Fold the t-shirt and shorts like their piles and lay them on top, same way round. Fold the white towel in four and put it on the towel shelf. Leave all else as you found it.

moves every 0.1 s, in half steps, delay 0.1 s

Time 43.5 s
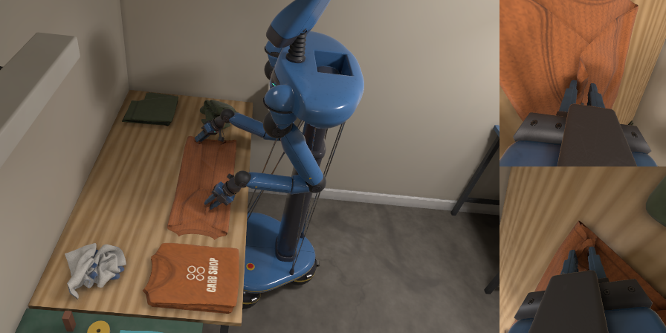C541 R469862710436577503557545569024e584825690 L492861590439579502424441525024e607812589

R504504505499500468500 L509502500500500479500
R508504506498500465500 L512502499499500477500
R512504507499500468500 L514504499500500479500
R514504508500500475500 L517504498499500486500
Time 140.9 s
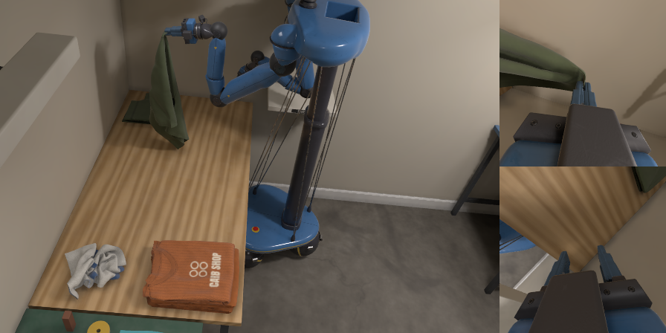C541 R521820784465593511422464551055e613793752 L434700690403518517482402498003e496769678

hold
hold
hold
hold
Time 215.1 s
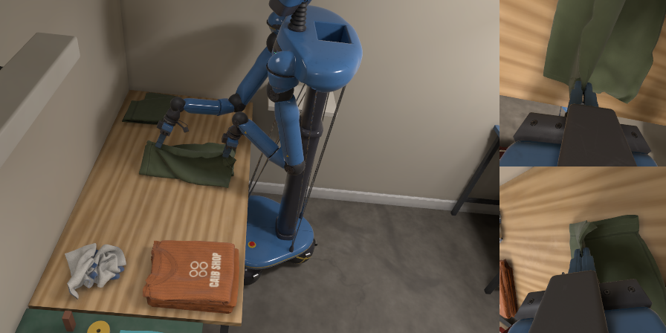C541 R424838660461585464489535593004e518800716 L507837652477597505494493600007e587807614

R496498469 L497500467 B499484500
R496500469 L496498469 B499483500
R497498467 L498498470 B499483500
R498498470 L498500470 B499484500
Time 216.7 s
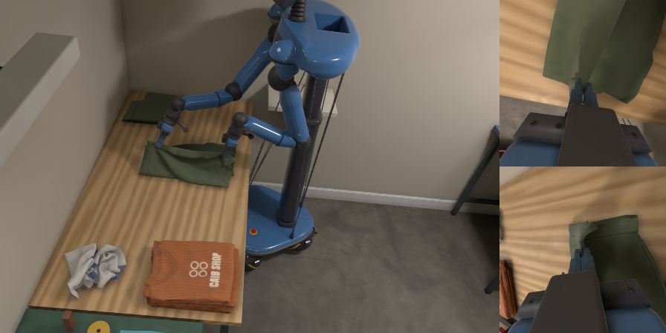C541 R424838661461585464489535593004e513790726 L507837653477597505494493600007e597806654

R501496489 L501498489 B500495500
R499498493 L499500493 B500496500
L500500496 B500497500
R499500497
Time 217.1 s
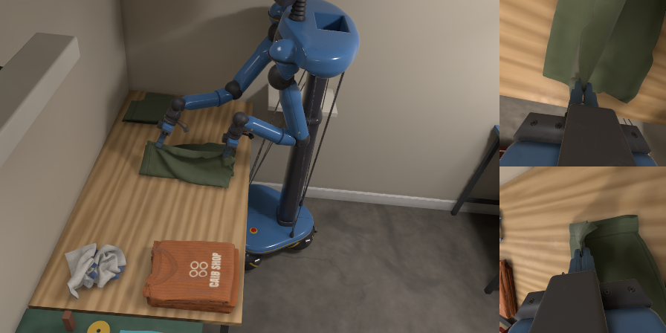C541 R424837661461585464489535593004e513789727 L507837653477597505494493600007e596806659

hold
hold
hold
hold
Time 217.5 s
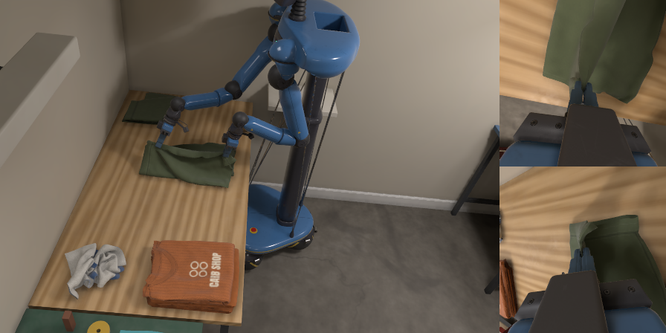C541 R424837661461585464489535593004e513789727 L508837653477597505494493600007e596806659

hold
hold
R498502508499498502500 L498500521500502500500
R495506513500498504500 L493500544500504500500
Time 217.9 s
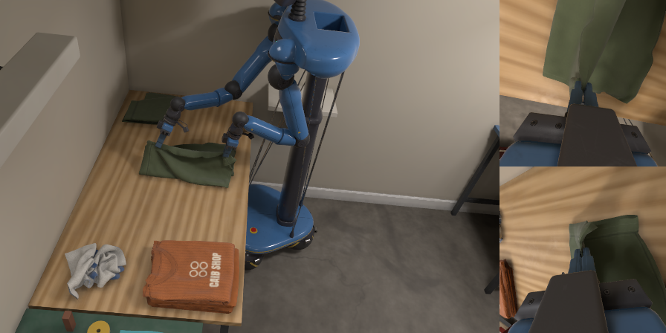C541 R424838661461584463489535593004e513789728 L507837655477597505495493600007e596806658

R494508515500498504500 L492498550501504503500
R494506515498498504500 L493498548501504503500
R493508517498498504500 L492500545502506501500
R493510517500498504500 L493500544502506501500
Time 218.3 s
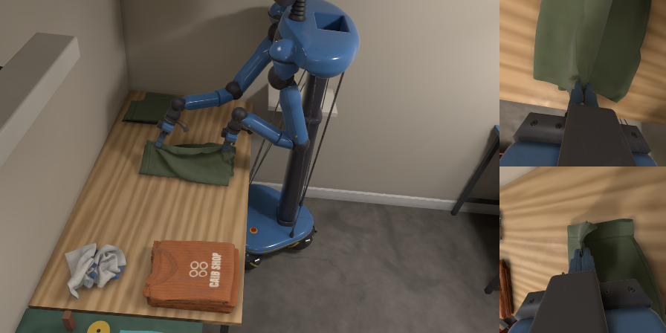C541 R422839664459583462486535592004e513791730 L506837664476597506498493600007e595807651

R494510515500498504500 L495500543502504501500
R497512514498496504500 L496500541502504501500
R497514514498496504500 L497502539499504502500
R496514516 L497504539499504502500
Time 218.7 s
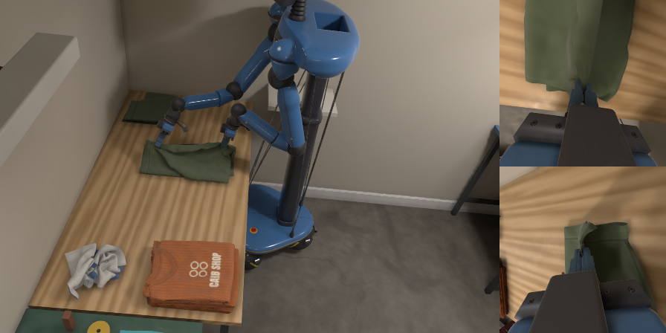C541 R421842668458582461483536592004e514792732 L504837674475597507501493600007e590808645

R498516517499498502500 L497508539499504502500
R499516515498496504500 L498512538499504502500
R497518514498496504500 L499516536
R497520514498496504500 L497518535499504502500
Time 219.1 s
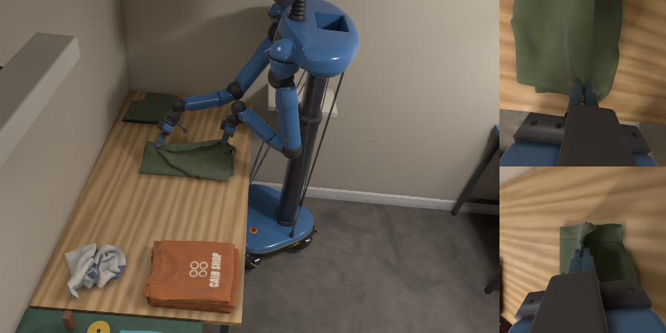C541 R421846671457580459480536591004e515794735 L504839682474596507504494600007e585809641

R497520514 L498520533
R500520513499498502500 L500520530497504501500
R498520512498496504500 L499520527
R499520511 L499522524499504502500
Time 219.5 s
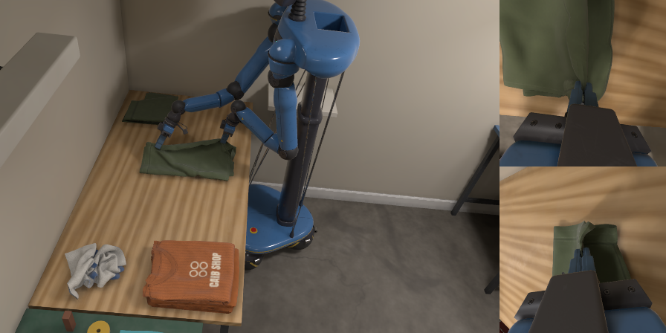C541 R420851675457579457477537590004e516795737 L503845690473596505507496600007e580810640

R499518511499498502500 L500522521
R499516511499496502500 L501522519499502502500
R498516508498496504500 L500524518499502502500
R499518506 L500524516499502502500
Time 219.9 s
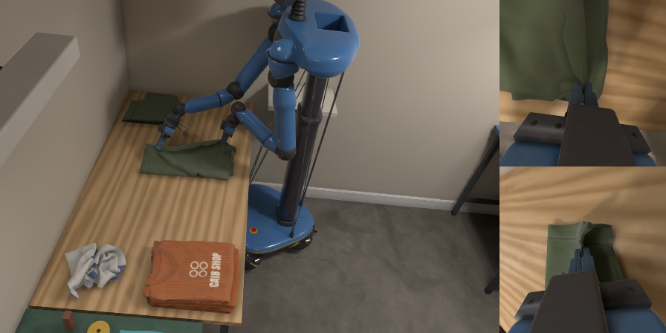C541 R420855677457578455474537589004e516796738 L503850694472596505509498600007e578811639

R501518507499498502500 L500526516497502501500
R501516507499496502500 L500528513497502501500
R499516506498496504500 L499528511499502502500
R499514506 L501528507499502502500
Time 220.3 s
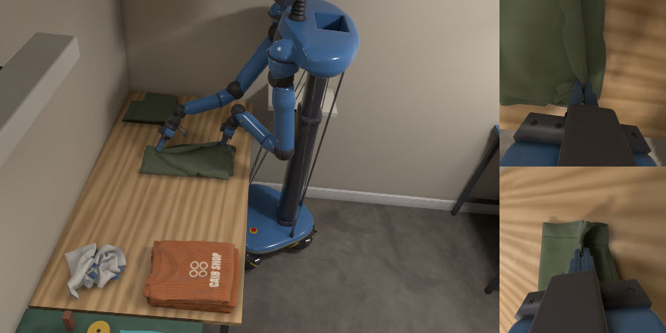C541 R420859678457577453472538588004e516796739 L503856697471596504510499599007e576811639

R500510504 L502518505
hold
hold
hold
hold
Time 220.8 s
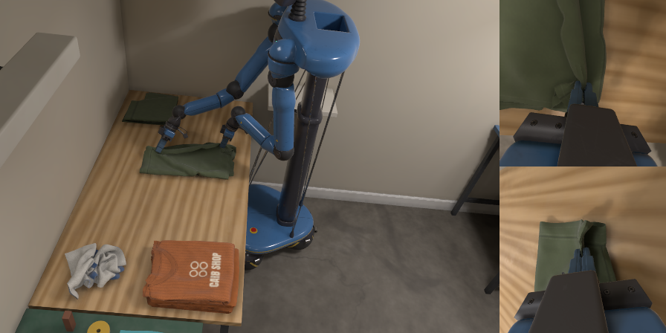C541 R420860679456577453471538588004e515796739 L503859698471596503511500599007e576811639

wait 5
L507500499499502497500
R500500500500498500500 L513500500497504496500
L514500503497502496500
R499498502 L514500503497502496500
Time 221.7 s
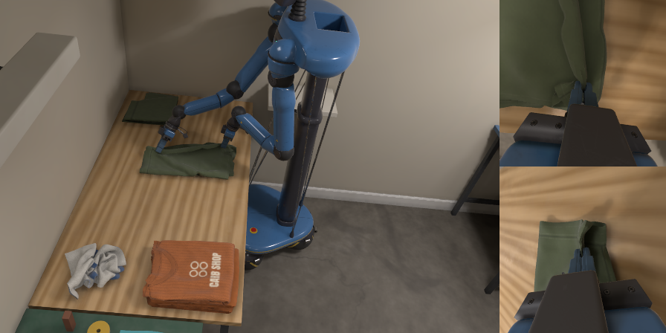C541 R420861679457577452470538588004e515796740 L505859698473596503512501599007e575811639

L512502504496504495500
R499500502500500500509 L508502502496502495505
R498500504502502501500 L504500502498502495500
R497498505505502503522 L502500501500500496510
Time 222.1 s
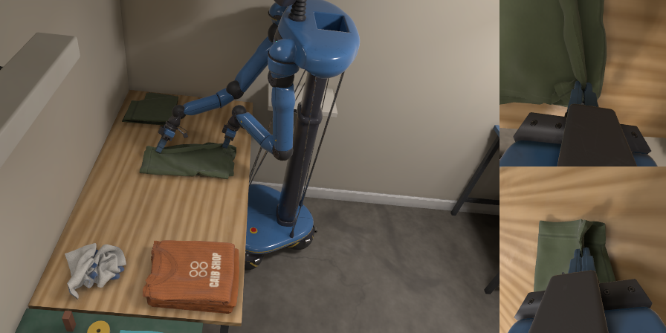C541 R420861679457577453471538588004e515796740 L507859698476597501514503599007e574811639

R500496504508502502500
R501498507508502502500 L501500503501500498519
R499500511506502501500 L501502503500500496500
R499502515504502500500
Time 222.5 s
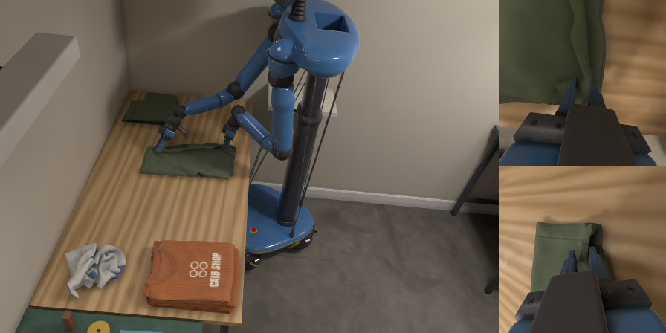C541 R419860681455579458471532590026e516796739 L507860699478598501514502599026e574811640

R499500520504502500500 L500502504
R499502524507502499500 L501502507
R497502528 L502502508
R497502530504502500500 L503502511
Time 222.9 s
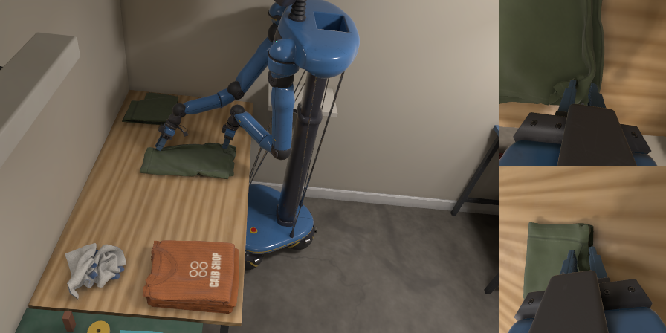C541 R419861685455581462473529592026e516797740 L507860700479598501514502599026e573812641

R499502531506502501500 L502502513
R499500531507500499500 L502502513
R499502531505500498500 L503502515
R497500530504502500503 L502502517
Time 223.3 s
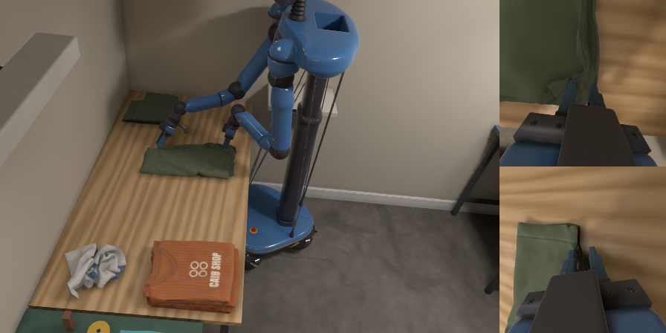C541 R419861692455582465473525593026e518798743 L508861703479598501514502599026e572812642

R501494528501508498500 L503500520
R504486527496512495507 L504500522
R506476528494512494500 L504500527
R507466529493512496503 L504500527
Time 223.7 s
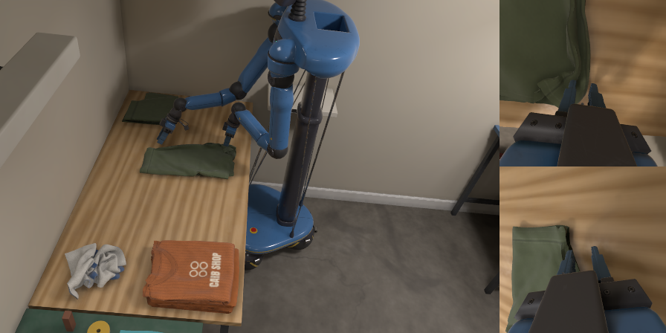C541 R419859699455583467480526594033e520800745 L508861707479598500514502599026e569813643

R507462529493514496500 L503500524
R508462527492514494504 L503500524
R511464526492512494500 L502500522
R511468526494512494505 L504500518
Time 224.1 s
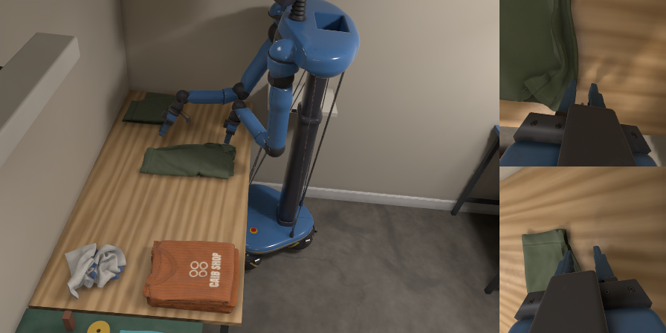C541 R421850706455583467492533594040e524803750 L509861713479598501514502599026e565813647

R513474527493516492500 L502500513
R515478526493518492505 L501498507500502500503
R517480527494518490500 L500492504504502502500
R520482526492518489505 L499484502505500503506
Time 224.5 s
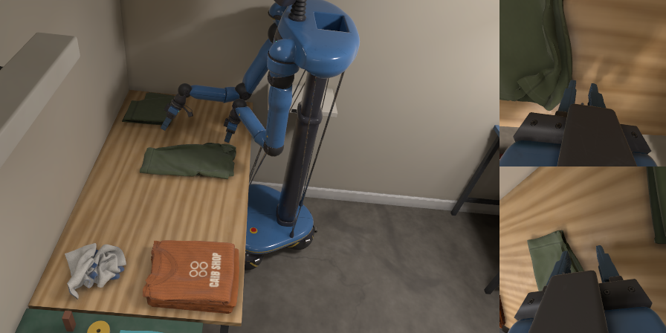C541 R425844712456584469507538592050e527805752 L509861716478598502515501599026e565813648

R523482526492520489500 L500474500506500506500
R525484525494520490505 L498466499506500506500
R529486527494518490500 L498460499507500504500
R527488526494516490500 L497458501507502504500
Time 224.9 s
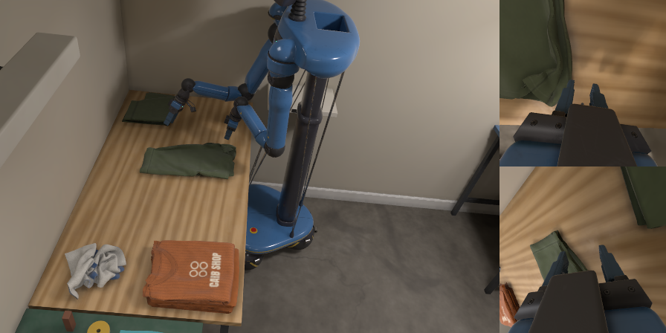C541 R430841718458586471523542588060e531807754 L509853715475597507515497599032e566813646

R517494516495510493500 L497474501
L500492500499500502503
hold
hold
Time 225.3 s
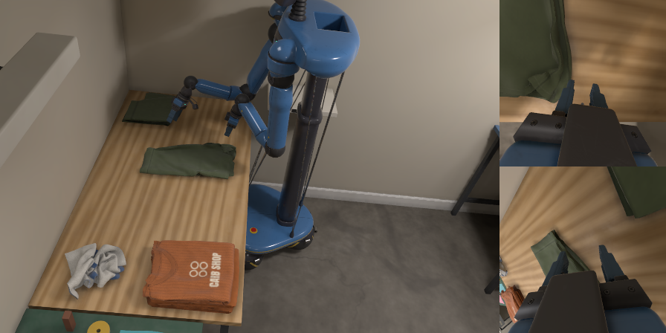C541 R433840720459586470529543586060e532808755 L509850716473596508515496599032e566813646

hold
R500498500 L500500500
hold
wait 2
R519500494501512494503 L484492462496514498505
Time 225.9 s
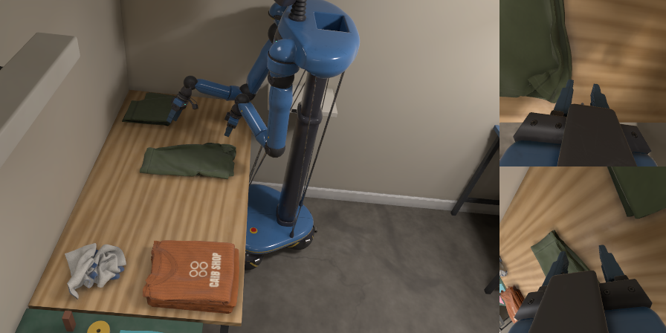C541 R432840720460586470528543586060e532807755 L509850716474596508515496599035e566813646

R536500487500524487506 L468484424494528494511
R541498483500526484500 L463484412492532494500
R541500483498526483510 L464486415491532495517
R540500485498528483500 L464488419490532497500
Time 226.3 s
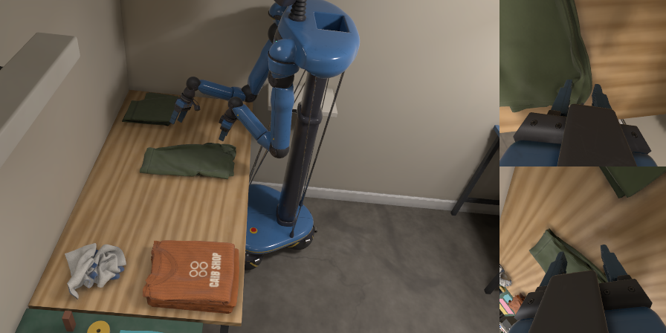C541 R440840717464590477546539580070e534808754 L502847700479597508535500594048e571812644

R539500487500526482503 L463490424490532497506
R535500485500526482500 L464494427491532495500
R534500482500526484503 L465496429491532495506
R535500480498526483500 L466496432488532496500
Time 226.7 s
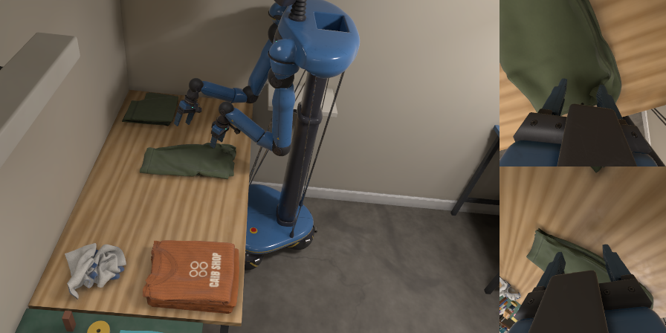C541 R449840713472595484569531566076e536808751 L493845682485599507559503580065e573813650

R534500482498526483504 L468496437488532496506
R532500483500526484500 L467498442488532496500
R532500483500526484500 L469500447491532495500
R532504478501526485500 L467502451493534496500
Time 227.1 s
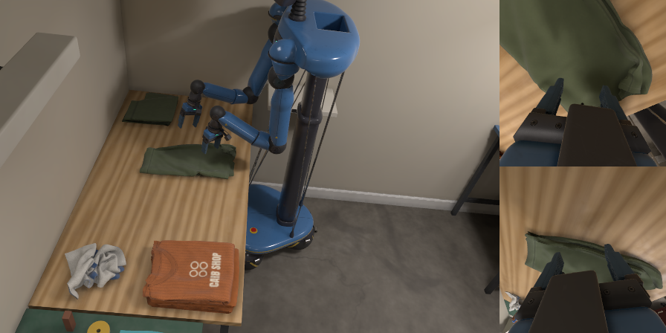C541 R457840709482598488584522549080e536808749 L486845669490599503578506563071e566814654

R533508477502528488500 L467504451495536497503
R534516475504528488500 L467508451496536495500
R535524473504528488500 L466512453496534495500
R534528470503528490500 L464516456496536495500
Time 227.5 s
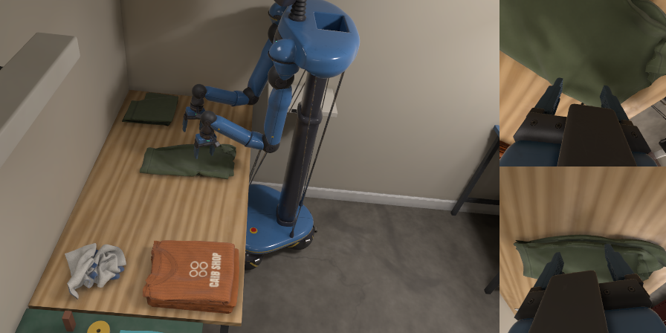C541 R464844704489599493595513530080e537808746 L479847658494600503592505539074e558814655

R531530471503528490500 L467520460496536495504
R527532476503528490500 L473522465496536495500
R522534480503528490500 L477522470496536495500
R517532484504528488500 L483522477496534498500
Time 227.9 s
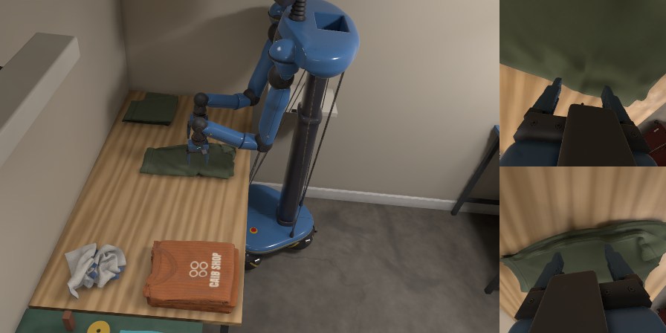C541 R470851698495600498600505508080e537808744 L472852650499600501599501511078e550813654

R510530490503526490500 L490522488496532498500
R506528494501516494500 L496522495496520498500
R503526499 L498524499498506499503
R502526501 L500526500
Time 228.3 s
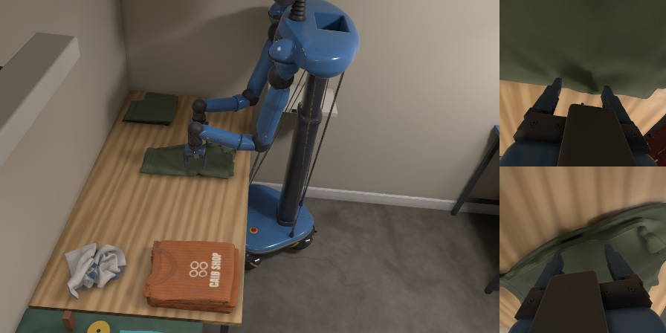C541 R471857696501600500600500495080e536807743 L471857648500600500600500496078e549813654

R502524501 L502524501
R500514500 L500514500
R500504500
L500500500500500500497
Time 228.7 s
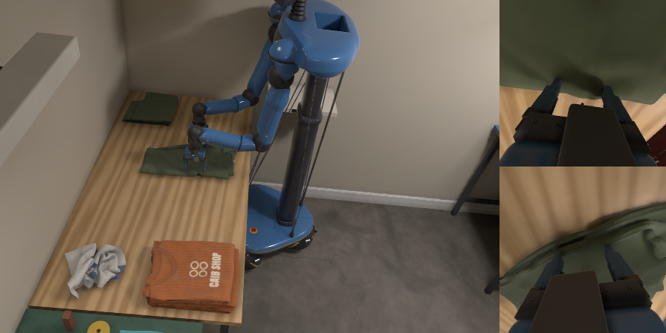C541 R471861696500600500600500496080e536807743 L471861648500600500600500496081e550813654

hold
hold
L500498500500500500509
hold
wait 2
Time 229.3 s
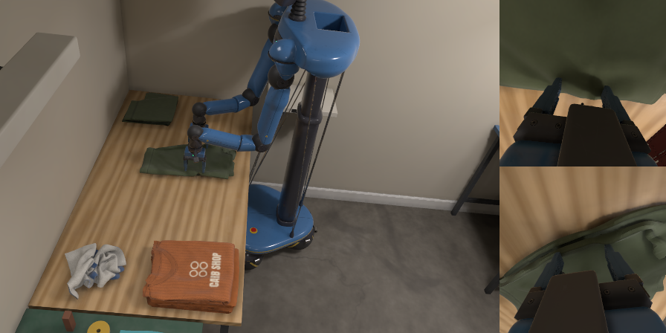C541 R472861697500600500600500496080e537807743 L471861648500600500600500496078e549813654

hold
hold
R501510498 L500512500
R500522496 L500522500
R499524497 L502522501
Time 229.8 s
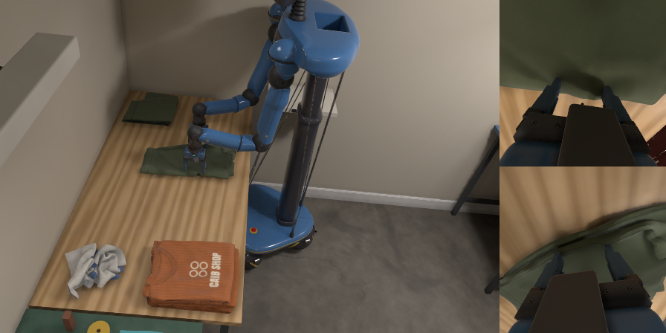C541 R472862696500600500600500496080e537807743 L470862648500600500600500496080e549813654

R500518500 L500520500
R500512500 L500514500
R500510500 L500510500
hold
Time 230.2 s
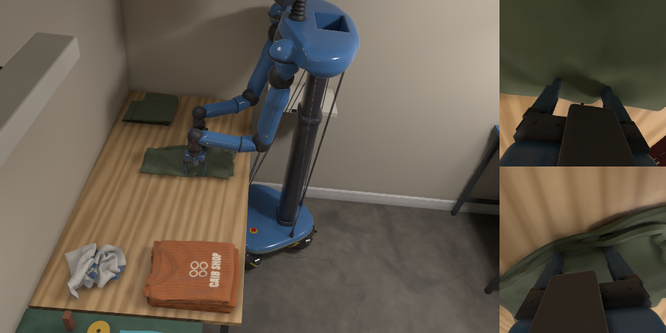C541 R471866696500600500600500496080e536807743 L470866648500600500600500496080e550813654

hold
R500506500500500500490 L500506500500500500492
hold
hold
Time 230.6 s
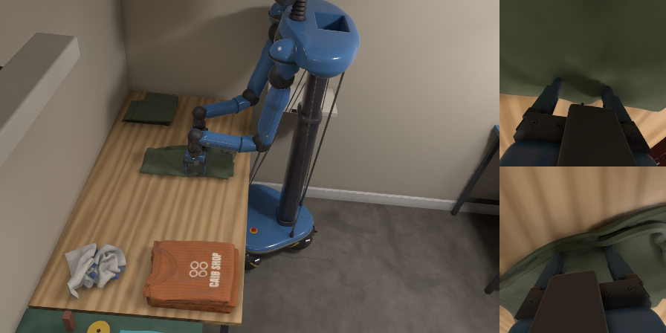C541 R471866696500600500600500496078e536807743 L471866648500600499600500496080e550813654

hold
hold
hold
R500506500500500500492 L501504498501500498490
hold
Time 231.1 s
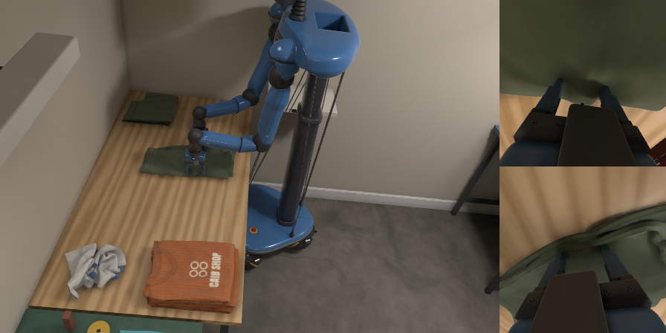C541 R472866696500600500600500496064e536807743 L471866648500600500600500496065e550813654

L500506500500500500500
hold
hold
R500506500500500500492 L500504500500500500493
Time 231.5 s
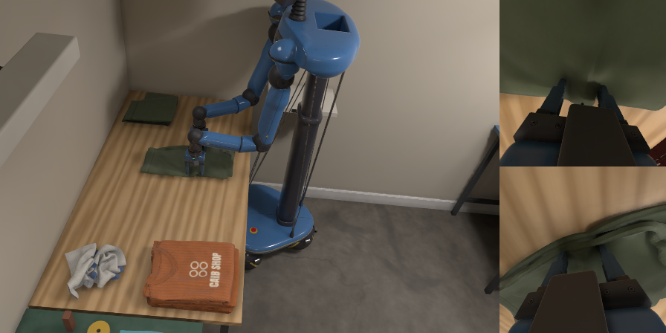C541 R472866696500600500600500496063e536807743 L470866648500600500600500496062e550813654

hold
L500506500501500498497
hold
L503504499
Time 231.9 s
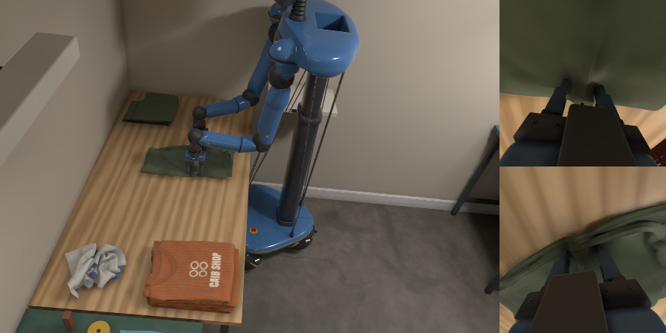C541 R472866696500600500600500496055e536807743 L470866648500600500600500496053e550813654

R500506500500500500490 L503504499500500500494
hold
L500504500500500500497
hold
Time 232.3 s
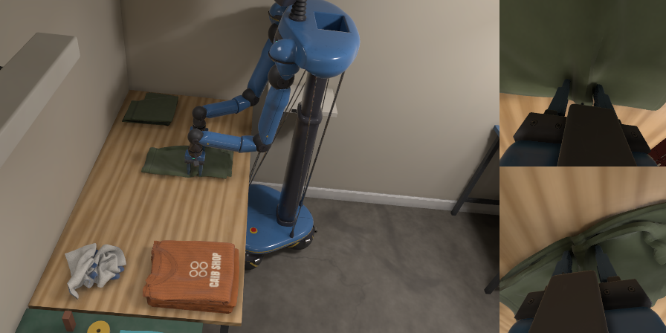C541 R471866696500600499600500496046e537807743 L471866648499600500600501496047e550813654

R500506500500500500492 L500504500501500498494
hold
L500504500498500499497
hold
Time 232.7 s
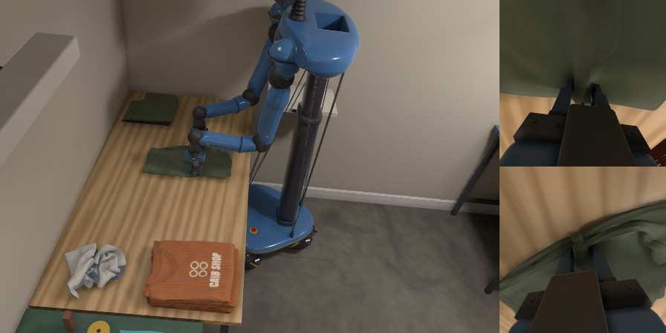C541 R471866696500600499600500496038e537807743 L470866648500600500600500496039e550813654

hold
R500506500500500500490 L503504499501500498493
hold
L500504500500500500500
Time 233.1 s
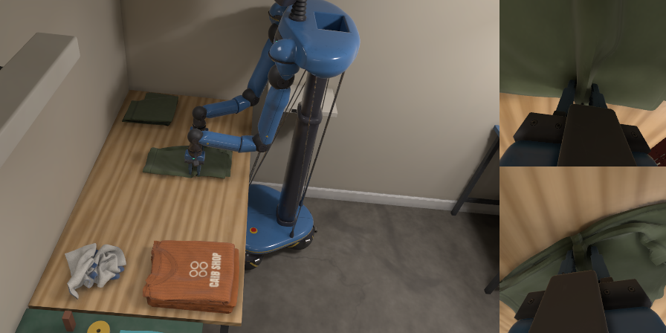C541 R471866696500600499600500496029e537807743 L471866648500600500600500496030e550813654

hold
hold
R499506502501500498492 L500506500500500500492
hold
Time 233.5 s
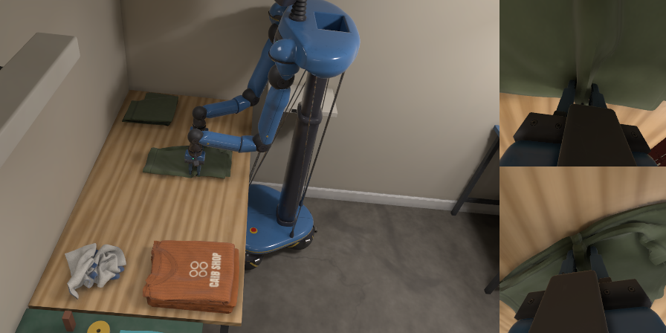C541 R472866696500600500600500496023e537807743 L470866648499600500600501496023e550813654

hold
hold
R500506500500500500490 L503504499501500498490
hold
L500506500
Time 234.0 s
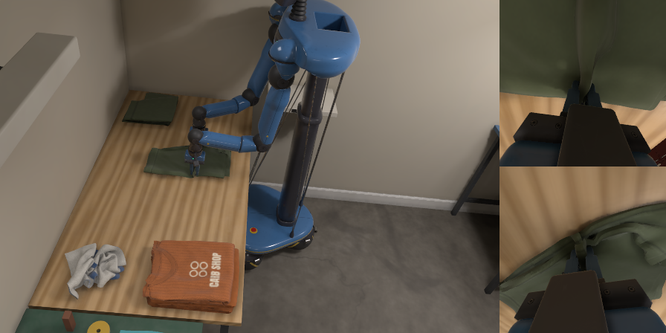C541 R472866696500600500600500496014e536807742 L471866648499600500600501496015e550813654

R499506502500500500493 L500506500498500499492
R499506502500500500493 L500504500498500499492
R500508500500500500494 L500506500501500498495
R500508500502500501494 L500506500501500498495
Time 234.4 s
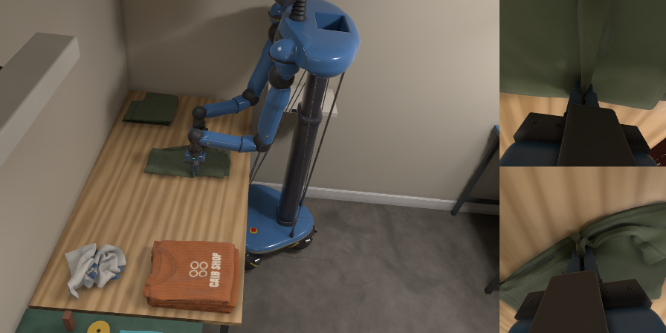C541 R472866696500600500600500496009e536807743 L470866648499600500600501496009e550813654

R499508502502500501495 L503506499500500500495
hold
hold
L500506500
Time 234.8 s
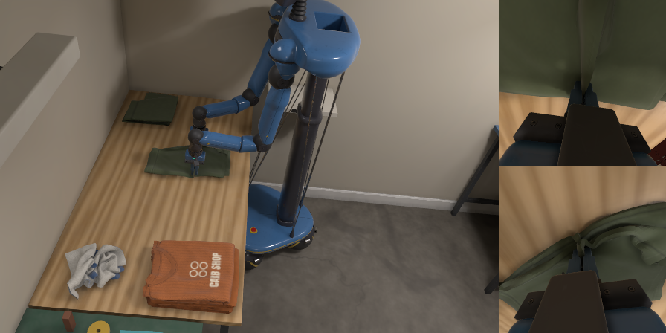C541 R472866696500600500600500496009e536807742 L471866648499600500600501496008e550813654

hold
hold
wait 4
R499490502501500503500 L501488498499500502500
R499472502499500506500 L500470500500500504500
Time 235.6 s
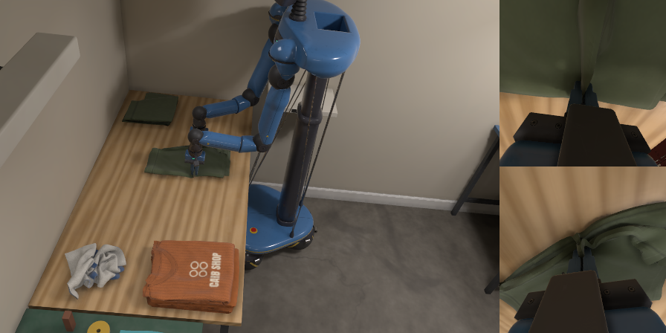C541 R472866696500600500600500496008e536807742 L470866648499600500600501496008e550813654

R499462502501500507500 L500462500501500507500
R499456502501500507500 L500456500501500507500
R500454500501500507500 L500454500501500507500
R498454499500500509500 L498452499500500509500
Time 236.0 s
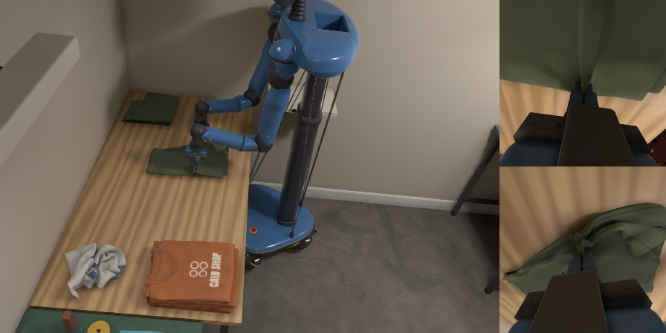C541 R471856696493600500600507496008e539808743 L470856648493600500600507496008e552813654

R495452502500500516500 L496452500500500516500
R494448503503500524500 L493448501501500523500
R490444502503500529500 L490446502501500528500
R487442502501500528500 L485444503501500528500
